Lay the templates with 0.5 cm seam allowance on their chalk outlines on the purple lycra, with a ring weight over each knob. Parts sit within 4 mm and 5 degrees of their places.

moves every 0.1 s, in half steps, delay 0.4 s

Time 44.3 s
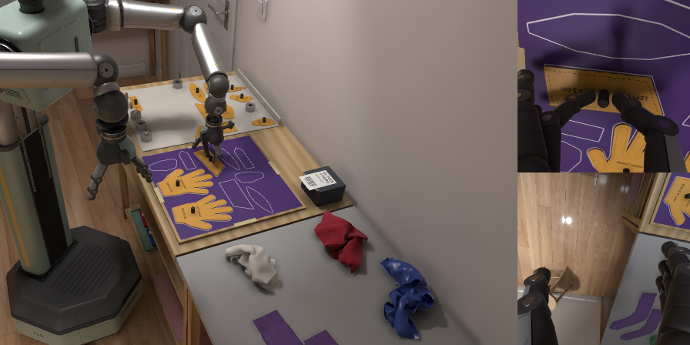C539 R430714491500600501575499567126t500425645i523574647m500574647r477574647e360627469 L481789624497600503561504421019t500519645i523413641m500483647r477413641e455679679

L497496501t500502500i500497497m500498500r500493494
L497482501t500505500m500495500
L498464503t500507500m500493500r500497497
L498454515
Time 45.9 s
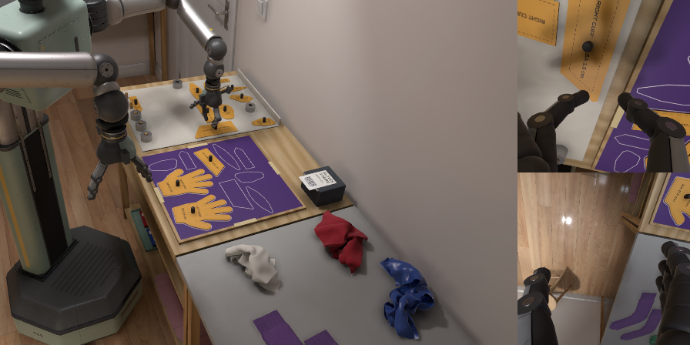C539 R430714491500600501575499566126t500425645i523574647m500574647r477574647e360627469 L475776670497600503561504421034t500526645i523398629m500475647r477398629e434672713

L487514593
L491522566
L495524538
L496516516
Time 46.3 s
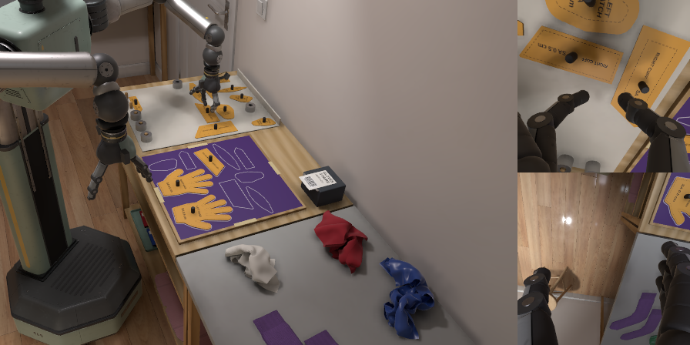C539 R430713491500600501575499567126t500425645i523574647m500574647r477574647e360627469 L472777697497600504562504422034t500526645i523398629m500475647r477398629e418673726

hold
hold
hold
hold
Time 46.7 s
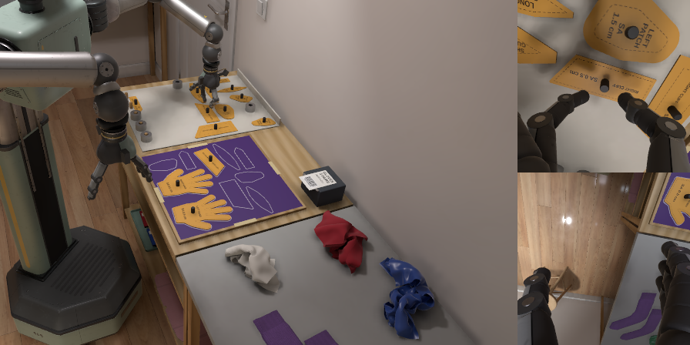C539 R430714491500600501575500567126t500425645i523574647m500574647r477574647e360627469 L470782710497600504562505422034t500526645i523398629m500475647r477398629e412674729

hold
L497498496
hold
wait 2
L497510498t500496500m500504500
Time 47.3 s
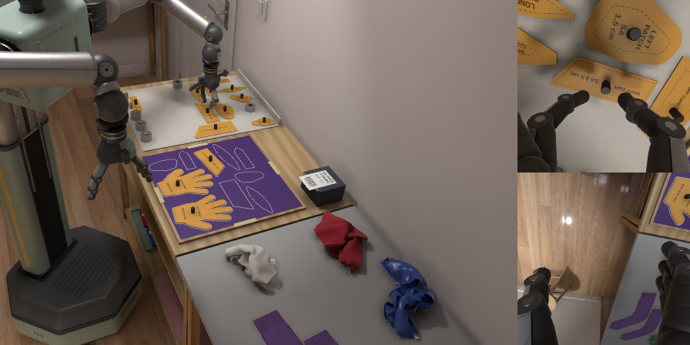C539 R430714491500600501575500567126t500425645i523574647m500574647r477574647e360627469 L470782710497600504562505422034t500526645i523398629m500475647r477398629e412674729

L497522498t500495500m500505500
L497528498498500499500t500495500m500505500
L497526498t500495500m500505500
L496518500t500495500m500505500
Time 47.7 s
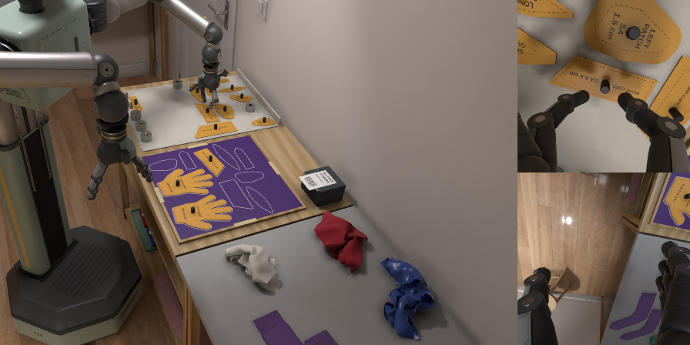C539 R430714491500600501575499567126t500425645i523574647m500574647r477574647e360627469 L470783710497600504562505422034t500526645i523398629m500475647r477398629e412674729

L498510499t500495500m500505500
Lt500495500m500505500
Lt500495500m500505500
Lt500495500m500505500
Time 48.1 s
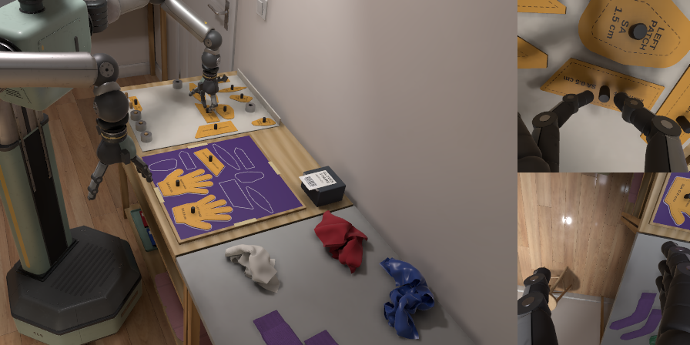C539 R430714491500600501575500567126t500425645i523574647m500574647r477574647e360627469 L470789710497600503562504422022t500521645i523398629m500481647r477398629e414675728

Lt500497500m500506500
Lt500496498i500500501m500507497r500501501
Lt500492496i500503503m500514493r500505505
Lt500487494i500506505m500519490r500506505
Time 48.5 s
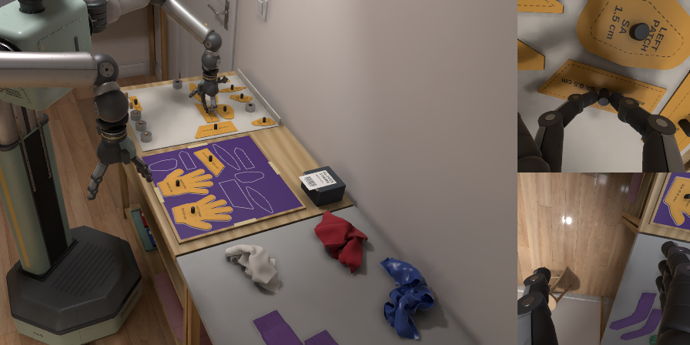C539 R430714491500600501575500567126t500425645i523574647m500574647r477574647e360627469 L470790710497600503562504422011t500515645i523398629m500486647r477398629e415676728

Li500506505r500506505
Lt500487495i500506505r500506505
Li500506505m500519491r500506505
L498496499i500507505r500507505
L498482499i500507505
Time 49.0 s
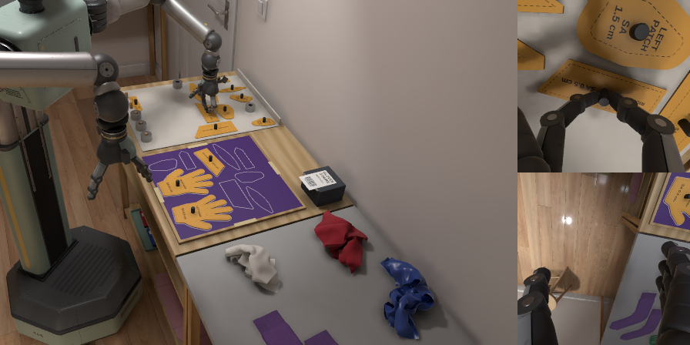C539 R430714491500600501575500567126t500425645i523574647m500574647r477574647e360627469 L470790710498600503562504422008t500514645i523401632m500488646r477401632e415676728

L498464499
L498456495i500504502r500503502
L502454485500496500500i500501501r500504502
L508458457500482500500i500501501r500503502
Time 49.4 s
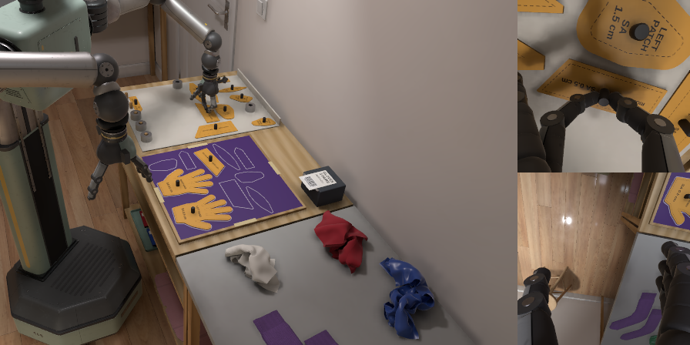C539 R430714491500600501575500567126t500425645i523574647m500574647r477574647e360627469 L470790710497600503562504422008t500514645i523408638m500488646r477408638e415676728

L519466426502464501500i500502501r500502501
L526478400501446503500i500500499r500503501
L530490386499432502500i500498499r500501501
L527496387500426500500r500503501
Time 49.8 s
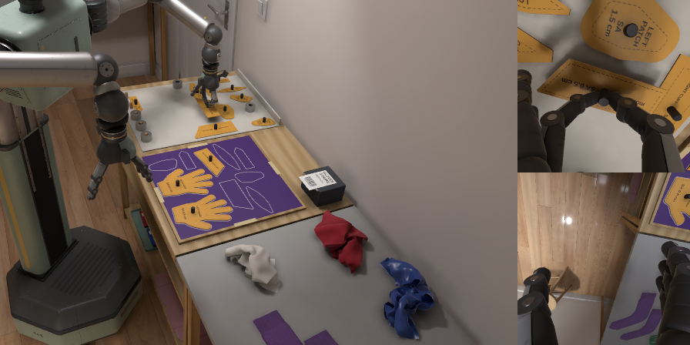C539 R430713491500600501575500567126t500425645i523574647m500574647r477574647e360627469 L471781708498600503563504422008t500514645i523413641m500488646r477413641e412674729

L526496397500426500500e566502448
L523498403500426500500r500500499e564502444
L523498405500426500500r500502501
L521498409500426500500r500504502
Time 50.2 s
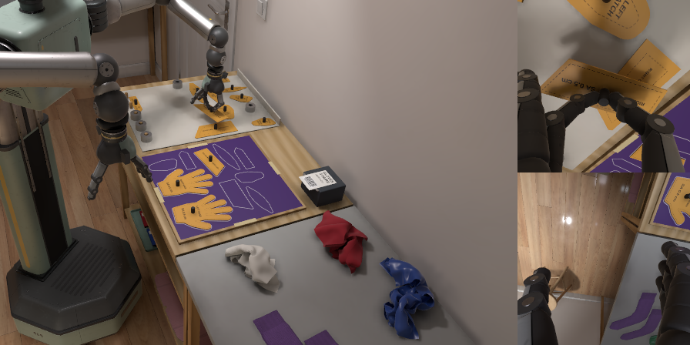C539 R430714491500600501575500566126t500425645i523574647m500574647r477574647e360627469 L476777688496600502588504452008t500514645i523416643m500488646r477416643e424674723

L522498412500424500500
L521498413500424500500
L520498415500426500500
L521498413500426500500
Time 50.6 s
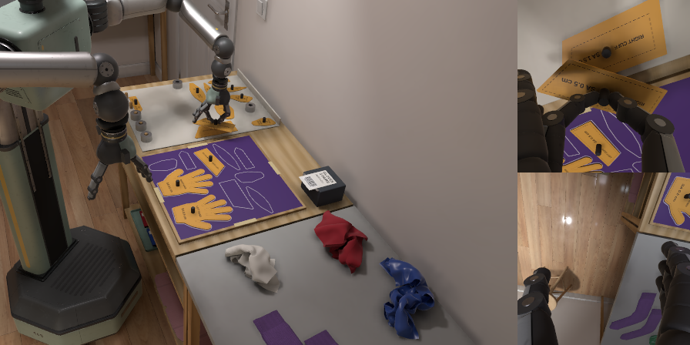C539 R430713491500600501575499567126t500425645i523574647m500574647r477574647e360627469 L482777666496600500600504505008t500514645i523413641m500488646r477418643e436675711

L521498413500426500500e537512434
L521498413500426500500e533508434
L523496414500426500500
L521498413500426500500e529508424
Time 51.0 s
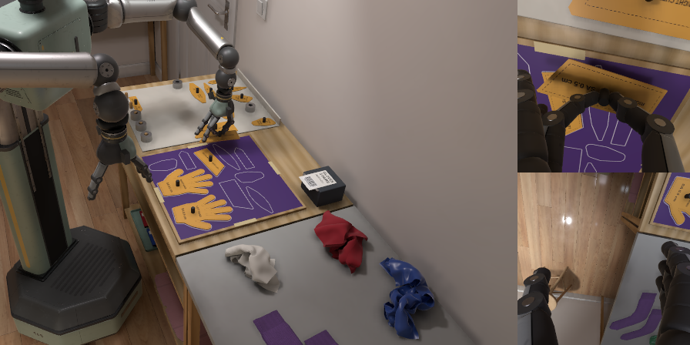C539 R430714491500600501575500567126t500425645i523574647m500574647r477574647e360627469 L488777647496600498581504558008t500514645i523413641m500488646r477422645e445678699

L521498409501424498500e529500415
L523498405501426498500
L527496398500426500500
L527498396500426500500e515506384
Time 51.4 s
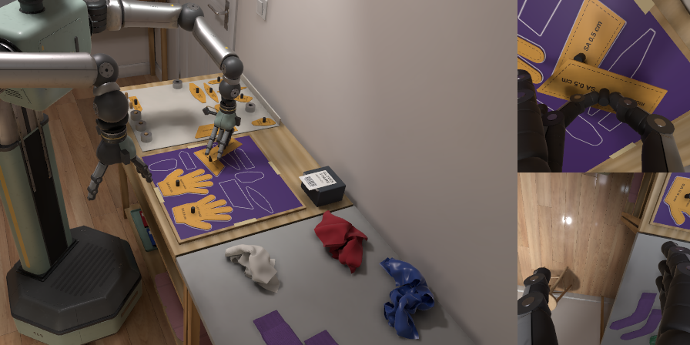C539 R430714491500600501575499567126t500425645i523574647m500574647r477574647e360627469 L493777627498600496537505593008t500514645i523413641m500488646r477422645e453681685

L525502390500428500500e508488371
L527508396499438497500e500496369
L524514413499452497500e488518379
L513524441500472500500e480524404
